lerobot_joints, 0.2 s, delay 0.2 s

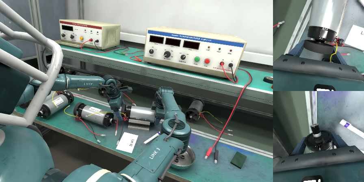R joints 91 18 -93 40 -88 63 -85, 723 -176 67, 41 17 -90, -86 -25 -44, 81. L joints 96 5 -106 45 -72 60 -38, 666 12 61, 29 -27 -92, -94 -28 -21, 86. Torso joints 261. Camera -69 -321 579, 85 30 -42, 38 -92 10
{"right_j1.pos": 90.7, "right_j2.pos": 17.9, "right_j3.pos": -92.6, "right_j4.pos": 40.0, "right_j5.pos": -87.7, "right_j6.pos": 62.5, "right_j7.pos": -84.6, "right_grip.pos": 73, "left_j1.pos": 96.1, "left_j2.pos": 5.1, "left_j3.pos": -106.5, "left_j4.pos": 45.3, "left_j5.pos": -72.4, "left_j6.pos": 60.0, "left_j7.pos": -37.6, "left_grip.pos": 78, "t1.pos": 261.4}

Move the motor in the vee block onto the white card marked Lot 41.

{"right_j1.pos": 92.9, "right_j2.pos": 18.8, "right_j3.pos": -92.3, "right_j4.pos": 41.7, "right_j5.pos": -87.5, "right_j6.pos": 64.7, "right_j7.pos": -83.6, "right_grip.pos": 65, "left_j1.pos": 98.4, "left_j2.pos": 5.9, "left_j3.pos": -105.7, "left_j4.pos": 46.9, "left_j5.pos": -71.9, "left_j6.pos": 62.1, "left_j7.pos": -37.2, "left_grip.pos": 69, "t1.pos": 262.0}
